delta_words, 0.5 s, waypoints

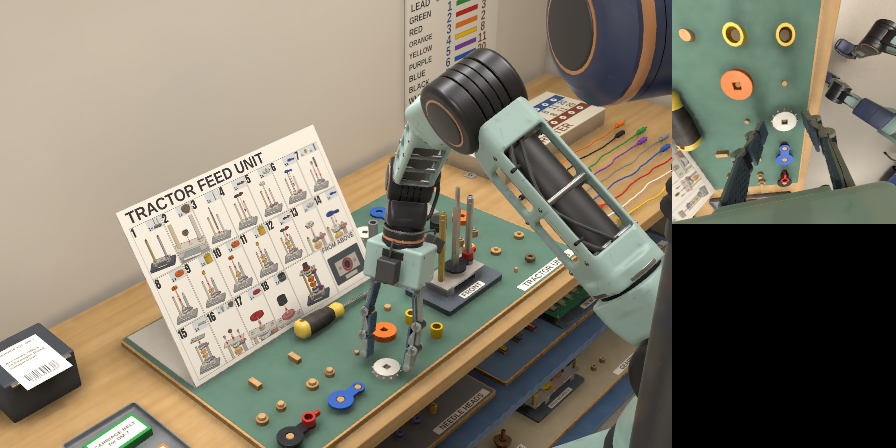R 51 899 1098, -13 96 -24, 87 -1 -50, 61. Base. Camera 1748, -2 52 86, 100 4 0

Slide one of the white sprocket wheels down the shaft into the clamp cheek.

R down 12 near 1 tipaway 0
